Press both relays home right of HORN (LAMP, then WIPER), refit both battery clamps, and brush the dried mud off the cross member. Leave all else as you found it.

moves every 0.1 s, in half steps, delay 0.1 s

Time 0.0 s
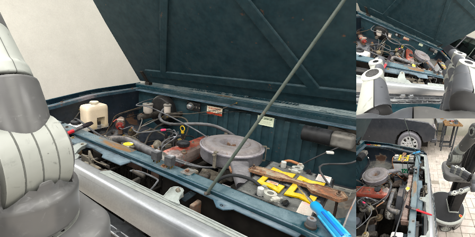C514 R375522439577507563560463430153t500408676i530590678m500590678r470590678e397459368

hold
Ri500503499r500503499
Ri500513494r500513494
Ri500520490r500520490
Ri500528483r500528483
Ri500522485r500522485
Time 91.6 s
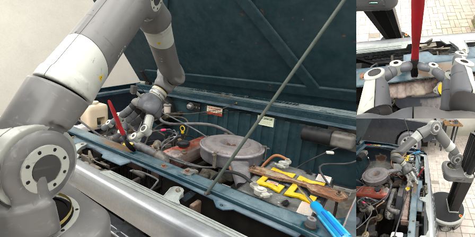C514 R456569450449573454433500575011t500480659i530603673m500514661r470599675e474470397

R445500548
R444500546
R442498547
R442500547
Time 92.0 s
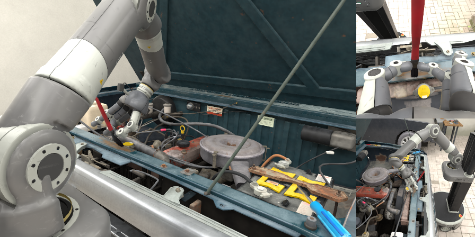C514 R443569461450573454433501574011t500480659i530603673m500514661r470599675e471474404

R444500546
R444500546
R445500548
R444500546
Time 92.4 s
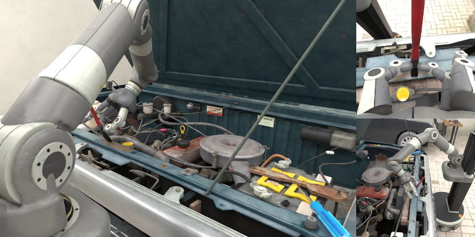C514 R430569472450573454433501574011t500480659i530603673m500514661r470599675e466481412

R447502544
R455500537
R473500521t500515490m500478487
hold
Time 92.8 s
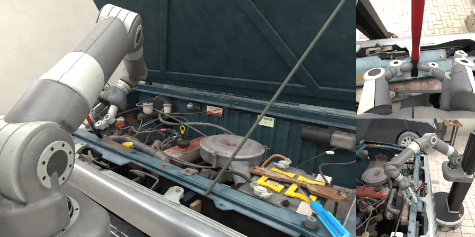C514 R421569480450573454433501574011t500480659i530603673m500514661r470599675e461487418

hold
hold
R499502484499500503500
R502502466
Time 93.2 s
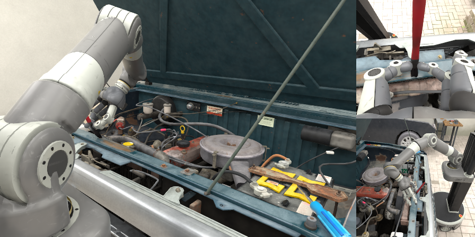C514 R421569478449573454433500574011t500480659i530603673m500514661r470599675e462486417

R523500453498500501500
R542498450498500501500
R555500452e519466467
R558500450
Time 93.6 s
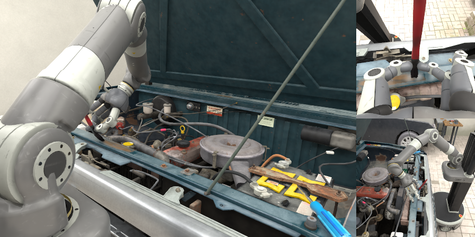C514 R429569468448572454433499575011t500480659i530603673m500514661r470599675e466478409

R557500451
R558500453
R558500453
R559500452
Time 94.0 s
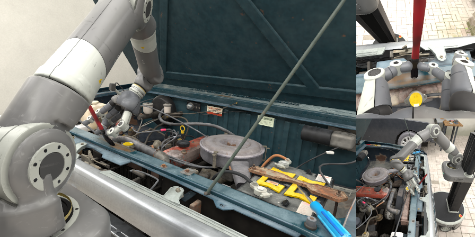C514 R443569455448572454434499575011t500481659i530603673m500514661r470599675e471472402

R559500452
R558500453
R558502453
R558502453
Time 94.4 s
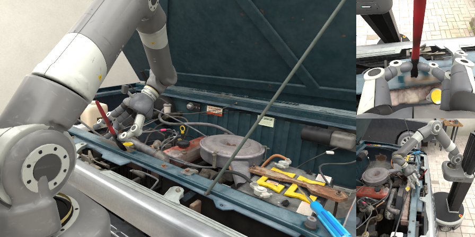C514 R454569446448572454434499575011t500481659i530603673m500514661r470599675e475467394

R555502456
R549502465
R526502496
R498502527
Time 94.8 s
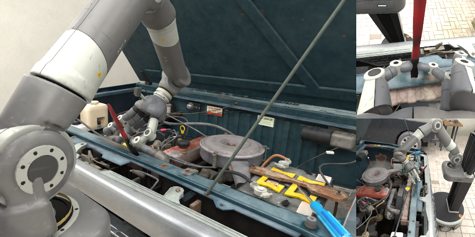C514 R464569439448572454434499575011t500481658i530603673m500514661r470599675e478466391

R469502545
R451502549
R443500549
R442500547e477516531
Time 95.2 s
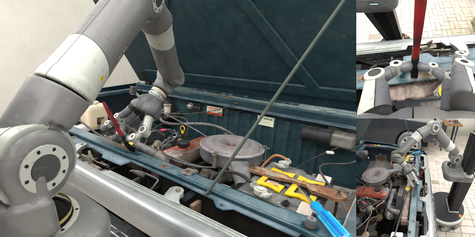C514 R455569450449572454433500574011t500481658i530603673m500514661r470599675e476470397

R444500546e477518531
R444500546e478520530
R444500546
R444500546
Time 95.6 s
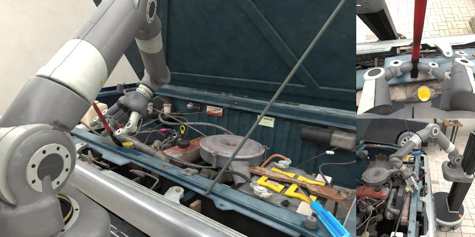C514 R442569460449572453433501574011t500481658i530603673m500514661r470599675e470475405

R444500546
R444500546
R444500546
R444500546
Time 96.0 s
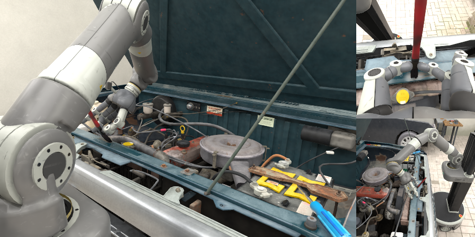C514 R430569471449572453433501574011t500481658i530603673m500514661r470599675e466481412

R447500544
R455500535
R482502504
R508502471
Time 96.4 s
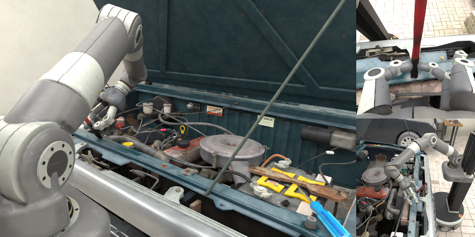C514 R420569477449572453433501574011t500481658i530603673m500514661r470599675e461486417

R535500455
R551498452t500514491m500477485
R556500454
R556500454
